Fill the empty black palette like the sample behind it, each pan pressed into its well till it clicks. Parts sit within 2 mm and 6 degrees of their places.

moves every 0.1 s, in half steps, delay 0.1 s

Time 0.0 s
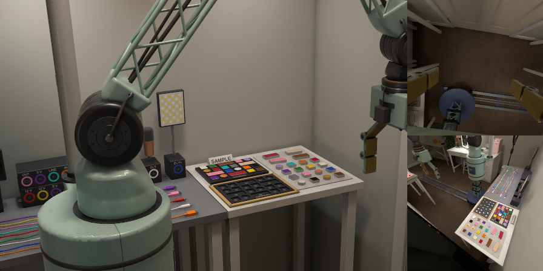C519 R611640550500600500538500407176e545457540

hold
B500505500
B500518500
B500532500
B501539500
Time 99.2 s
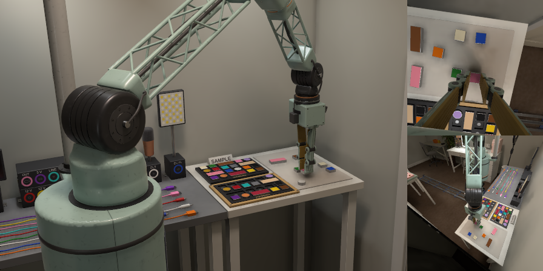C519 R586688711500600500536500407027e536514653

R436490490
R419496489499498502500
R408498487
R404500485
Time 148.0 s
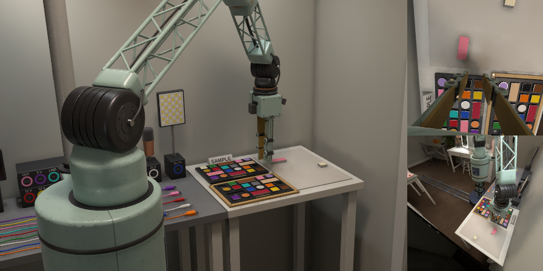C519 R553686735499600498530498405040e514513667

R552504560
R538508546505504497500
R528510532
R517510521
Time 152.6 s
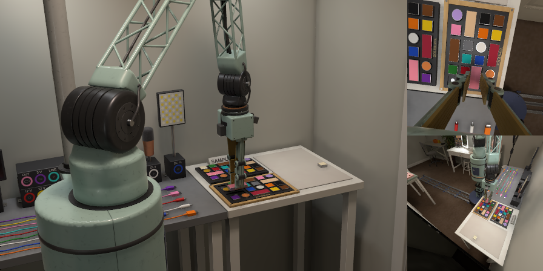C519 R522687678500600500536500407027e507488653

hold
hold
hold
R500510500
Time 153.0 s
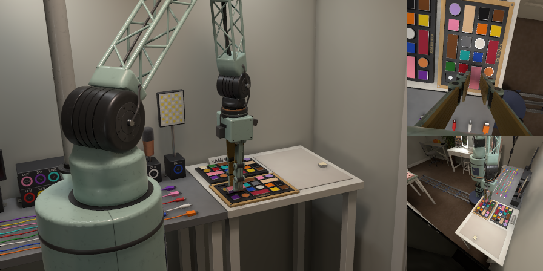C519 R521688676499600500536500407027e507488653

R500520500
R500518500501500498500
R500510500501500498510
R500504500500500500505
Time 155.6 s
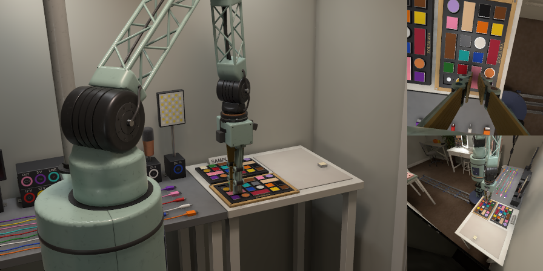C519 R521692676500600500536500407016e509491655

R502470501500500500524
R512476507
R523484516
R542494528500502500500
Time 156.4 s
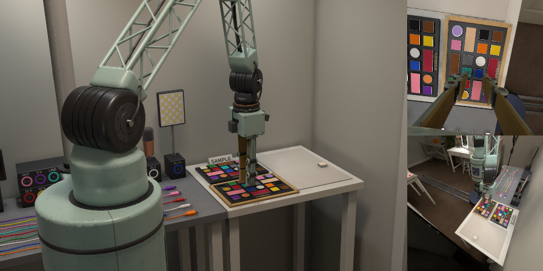C519 R533686685499600500535500407040e512490652

R586502559
R586500559503502497500
R586502559
R586502559503502497500
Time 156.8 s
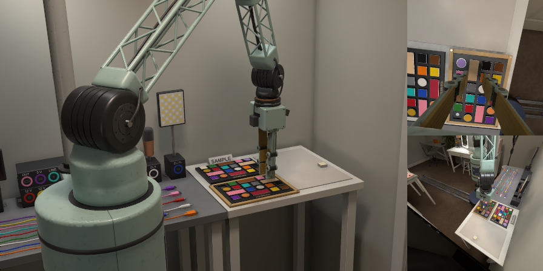C519 R552686697499600499534499406040e521497652

R585502558
R586500559
R586502559503502497500
R586502559
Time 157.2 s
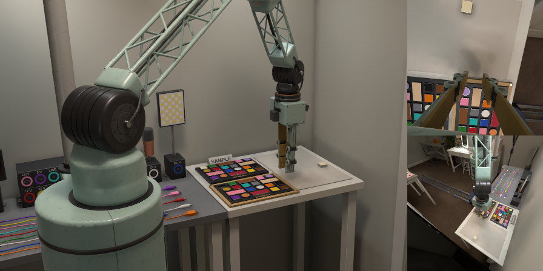C519 R570686710498600498533499406040e528507654

R586502559504502495500
R586502559
R585502560504502495500
R576504553
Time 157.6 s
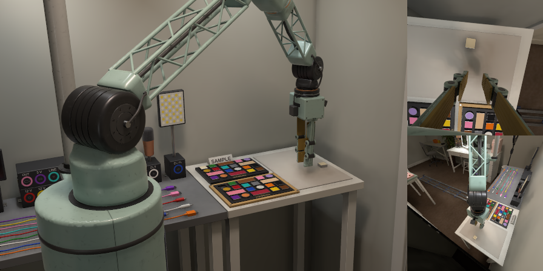C519 R589686722498600498532499405040e536520657

R562506544
R548508533505502497500
R534510525
R522510515504502495500
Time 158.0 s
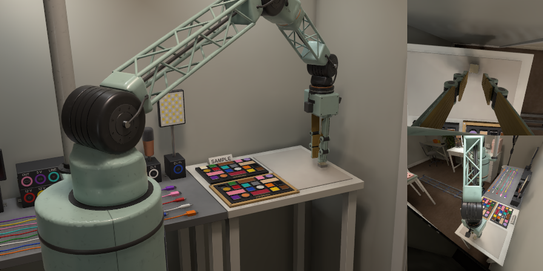C519 R603686732498600499531499405040e542534659

R511508509
hold
R502502501501500498500
hold
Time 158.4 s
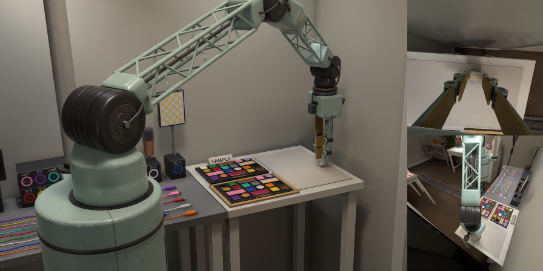C519 R606688734500600500530500405040e543537660

hold
R499514502
R499526502
R500526500
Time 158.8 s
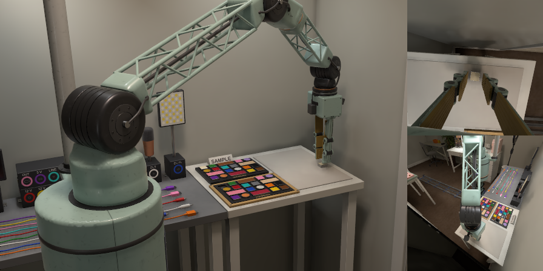C519 R606689734500600500530500405040e543538660

R500510500
hold
R500502500500500500478
hold
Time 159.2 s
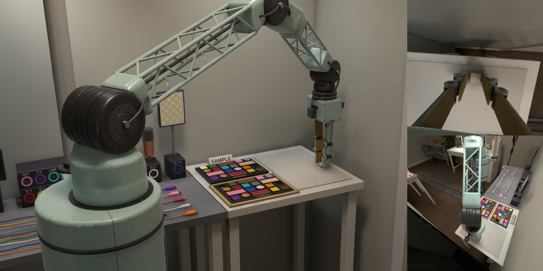C519 R606692734500600500530500405040e543540660

hold
hold
hold
hold
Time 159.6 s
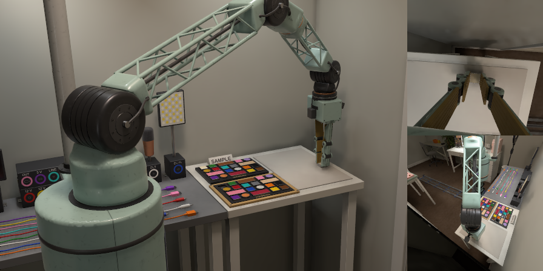C519 R606692734500600500530500405027e543540660

R500498500
R500488500
R498476499
R487472494
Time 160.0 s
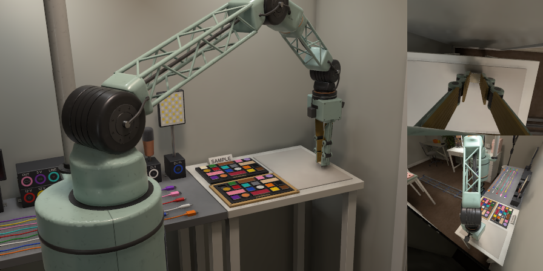C519 R606691734500600500530500405027e543540660

R473476489500498500500
R455482479
R437490473499498502500
R418494465
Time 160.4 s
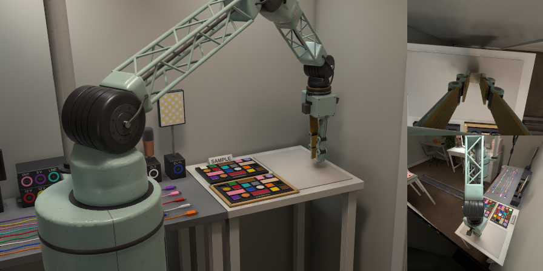C519 R599686731501600501531501405027e540530659

R407498459
R401498457497498503500
R401500457
R403500458496498505500
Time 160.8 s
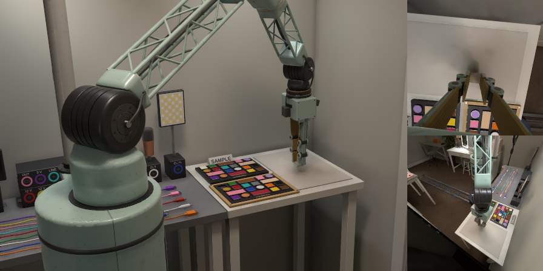C519 R579686722502600502532501405027e531515658

R404500457
R404500457496498502500
R401500457
R401498457496498505500
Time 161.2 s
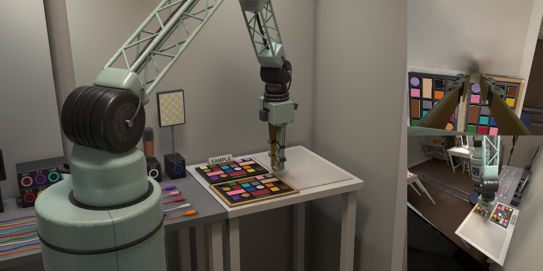C519 R558686713502600502534501406027e521504657

R403500458496498505500
R404500459
R403502458497498503500
R404500457
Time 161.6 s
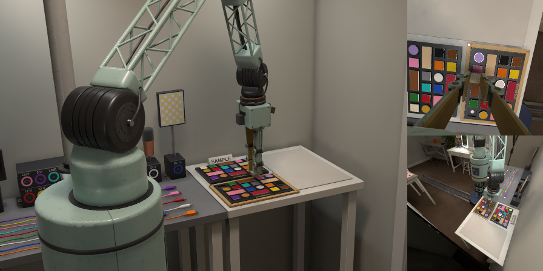C519 R537686704501600501534501406027e511496658

R404500457497498503500
R415500462497498503500
R430502469
R448506479496498505500
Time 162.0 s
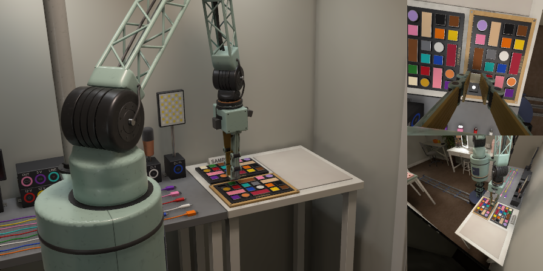C519 R517686695502600501536501407027e500490659

R464508484
R478506490
R487506494
hold
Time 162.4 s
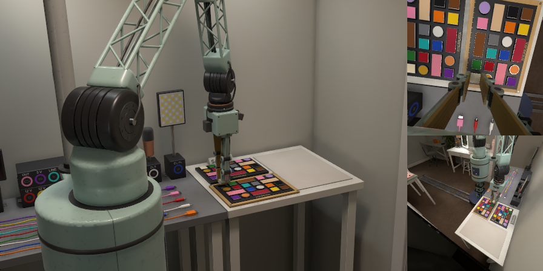C519 R510687692500600500536500407027e496490660

hold
R500500500
hold
R500502500
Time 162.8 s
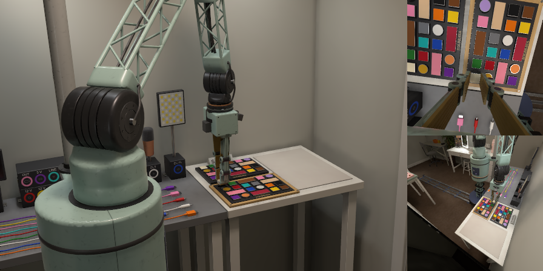C519 R510688692500600500536500407027e496490661

R502510501
R502518501
R502518501
R500512500501500498510
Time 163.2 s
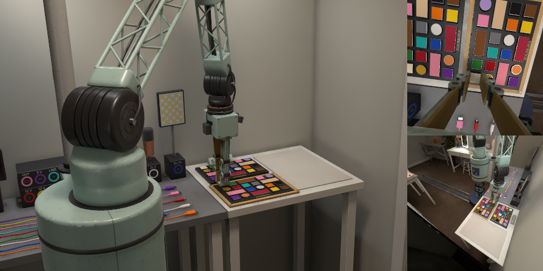C519 R510690692500600499536500407027e496492662

R500504500501500498505
hold
hold
hold
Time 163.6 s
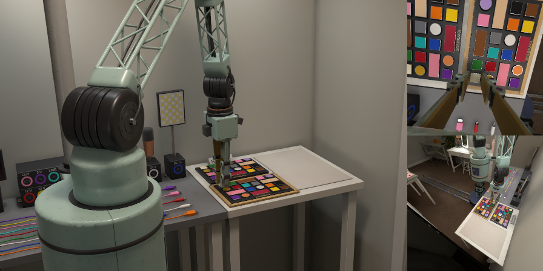C519 R510691692500600500536500407032e496493663

R500498500
R500494500500500500484
R500494500
hold
hold
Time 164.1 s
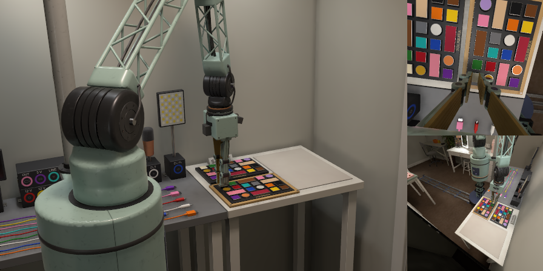C519 R510690692500600500536500407016e496492662

hold
R500506500
R500514500
R500522500
R500528500
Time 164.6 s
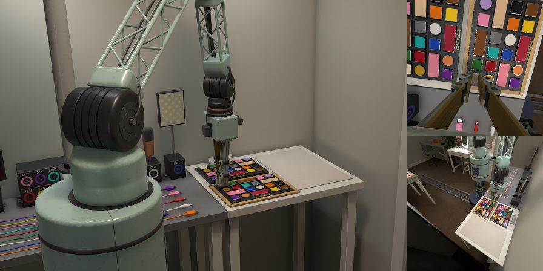C519 R510691692500600500536500407016e496493663

R500528500
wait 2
R500512500
R500494500
R500478500
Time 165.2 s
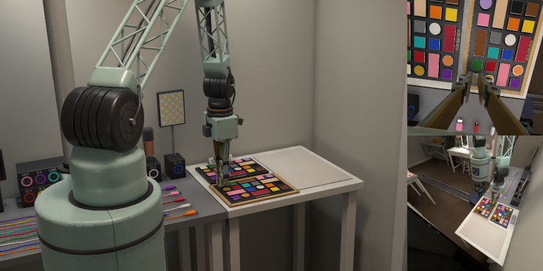C519 R510692692500600500536500407016e497493663

R500462500500500500540
R500444500500500500540
R500428500500500500540
R500414500500500500540
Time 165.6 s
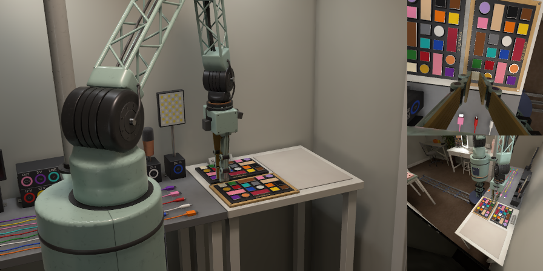C519 R510684692500600500536500407026e495487659

R502412501499500502540
R500420500
R500432500
R500452500
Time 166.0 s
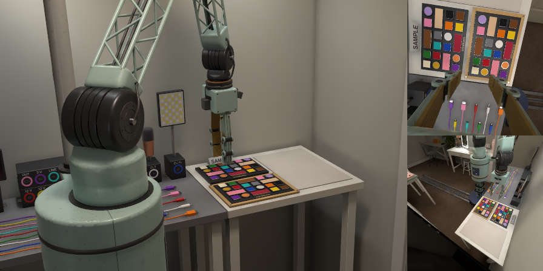C519 R510666692500600500537500407080e490473647

R502470501
R500486503
hold
R500500500
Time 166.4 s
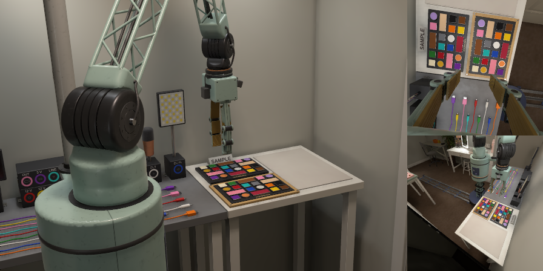C519 R510658692500600500536500407080e488468643

hold
hold
hold
hold
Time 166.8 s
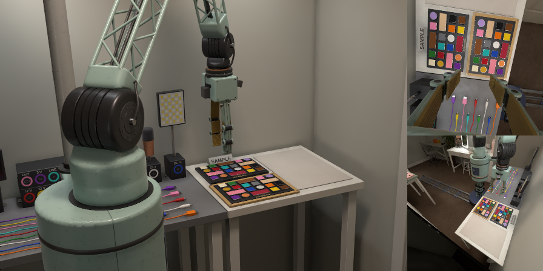C519 R510658692500600500536500407080e488468643

hold
hold
hold
hold
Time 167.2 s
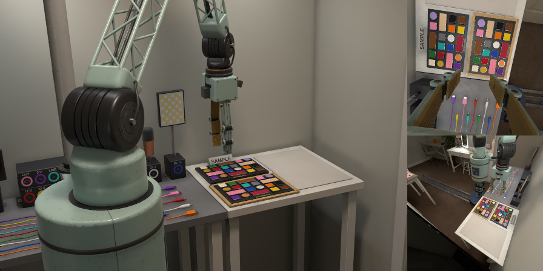C519 R510658692500600500536500407080e488468643

hold
hold
hold
hold
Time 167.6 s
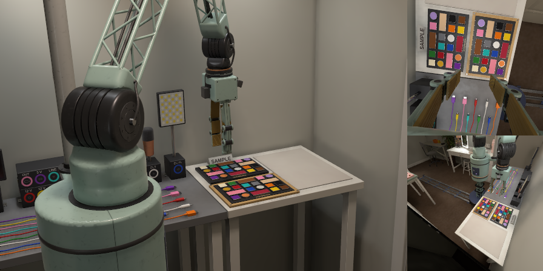C519 R510658692500600500536500407080e488468643

done
